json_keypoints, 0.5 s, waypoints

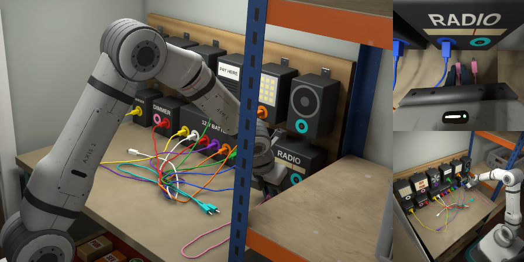R 650 -95 15, 49 6 -87, 12 -99 0, 11. Camera -288 -744 667, 65 64 -40, 71 -70 4
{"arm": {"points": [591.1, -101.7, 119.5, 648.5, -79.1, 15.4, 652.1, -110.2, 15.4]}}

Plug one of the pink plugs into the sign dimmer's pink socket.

{"arm": {"points": [587.6, -101.8, 169.2, 645.6, -84.9, 65.0, 648.0, -105.0, 65.0]}}
